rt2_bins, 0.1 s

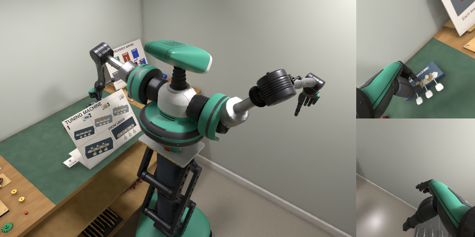R 391 -449 419, 0 0 -100, 100 0 0, 96, tips 15 -12 123, 21 106 124, 4 106 125, -13 107 122, -28 104 102. L 114 774 60, -1 -1 -100, -10 -100 1, 0, tips 16 -37 124, 17 -59 126, 7 -45 63, -10 -43 56, -22 -42 51. Base. Camera -746 -526 1092, 64 44 -62, 60 -80 5

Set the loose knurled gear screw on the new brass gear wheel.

0 128 128 128 128 128 128 0 128 128 128 128 128 128 128 128 128 128 128 128 128 128 128 128 128 127 128 128 137 255 127 134 130 127 121 130 128 128 128 128 128 128 128 128 128 128 128 128
